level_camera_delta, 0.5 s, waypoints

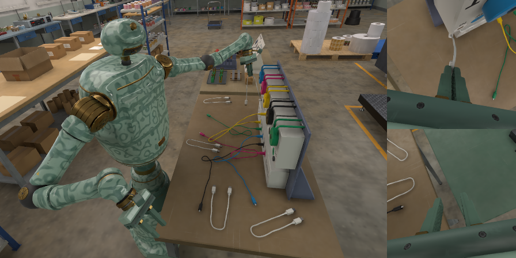R -145 652 377, 61 75 -27, -39 -1 -92, 32. L 340 558 1356, 19 95 -24, -76 -2 -65, 3. Base. Camera 1674, -3 58 81, 100 5 0

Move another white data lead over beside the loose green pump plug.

R500500500 L474513474505582502497 B500500500
